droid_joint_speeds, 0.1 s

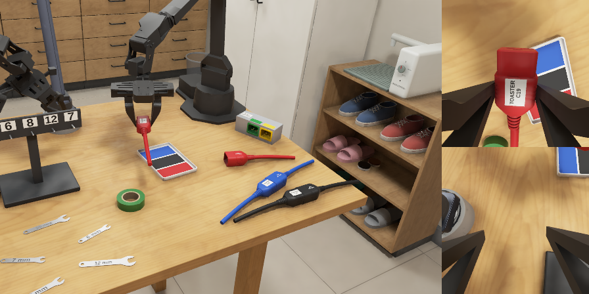R joints 71 2 112 25 39 134, 151 -37 129, -10 53 -84, 98 19 0, 60. L joints 61 6 107 -2 66 42, 242 150 100, 3 0 -100, 35 94 2, 35. Camera 1174 -227 619, -72 48 -50, 51 86 8

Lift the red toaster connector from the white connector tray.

[0.00, 0.00, 0.00, 0.00, 0.00, 0.00, 0.09, 0.28, 0.00, 0.02, 0.05, 0.00, -1.22, 0.54]
